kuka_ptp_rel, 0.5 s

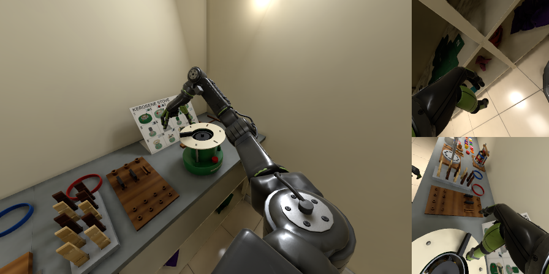R joints 77 45 -33 56 85 -102 -51, 555 -383 1123, -2 2 -100, 51 86 1, 96, tips 15 -12 123, 24 106 124, 6 106 126, -10 40 66, -21 39 59. L joints -24 11 1 74 1 -21 -2, 218 321 514, -12 20 -97, -99 6 14, 30, tips 15 -24 124, 23 -69 125, 6 -69 125, -10 -40 66, -21 -39 59. Torso joints 452. Base. Head -46 35. Camera 76 -72 1439, 57 -59 -57, -72 -69 -1

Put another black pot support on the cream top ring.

R: PTP_REL {A1 -0.72, A2 1.16, A3 0.68, A4 1.18, A5 0.76, A6 -0.23, A7 0.06}
L: PTP_REL {A1 -0.81, A2 -0.68, A3 0.57, A4 1.10, A5 -0.94, A6 -0.01, A7 0.00}
L: GRIP(30.5)
SET_base({forward 51.7, left 62.9, turn_left 11.82})
